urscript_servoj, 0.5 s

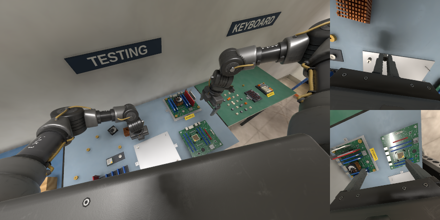R joints 103 48 -124 118 -65 -4 60, 441 -339 272, 0 0 -100, -99 -13 0, 110. L joints 60 12 -103 88 -70 -28 -8, 406 92 58, -1 1 -100, 15 -99 -1, 12. Torso joints 930. Base. Camera 119 -15 813, 53 -11 -84, -20 -98 0
servoj([1.7937, 0.8320, -2.1609, 2.0620, -1.1309, -0.0631, 1.0400]) # right
rq_move(0) # right
servoj([1.0494, 0.2180, -1.7938, 1.5382, -1.2146, -0.4926, -0.1339]) # left
rq_move(227) # left
set_torso([0.930])
set_base([0.000, 0.000, 0.0000])

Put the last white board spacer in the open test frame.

servoj([1.0063, -0.1130, -1.7299, 1.2216, -1.2866, -0.4903, 0.1335]) # left
rq_move(255) # left
set_base([0.000, 0.000, 0.0006])
